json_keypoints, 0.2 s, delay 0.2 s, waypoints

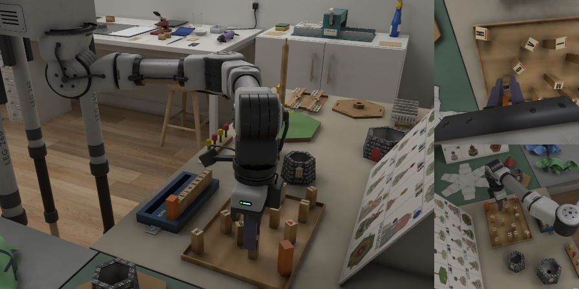R 779 -172 45, 0 0 -100, -17 99 0, 16. Camera 987 -705 495, -41 80 -43, 89 46 0
{"arm": {"points": [779.1, -172.8, 165.0, 782.1, -189.9, 45.0, 776.1, -154.9, 45.1]}}

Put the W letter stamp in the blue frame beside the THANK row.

{"arm": {"points": [779.1, -172.8, 176.2, 781.0, -182.3, 56.1, 777.2, -162.7, 56.2]}}
